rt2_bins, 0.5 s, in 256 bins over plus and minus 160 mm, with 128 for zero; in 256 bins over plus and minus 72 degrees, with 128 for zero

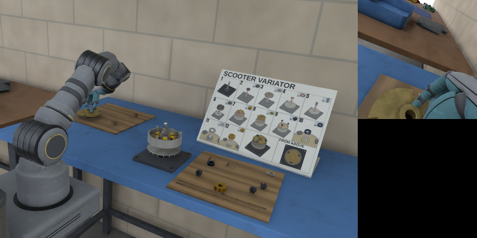R 506 247 41, -33 9 -94, 29 96 0, 14, tips 13 21 104, 13 57 105, 5 37 60. Base. Camera -437 -614 456, 86 40 -32, 45 -89 9

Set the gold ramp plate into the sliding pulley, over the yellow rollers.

0 124 116 141 128 128 127 255 127 122 130 127 134 130 128 128 124 128 128 128
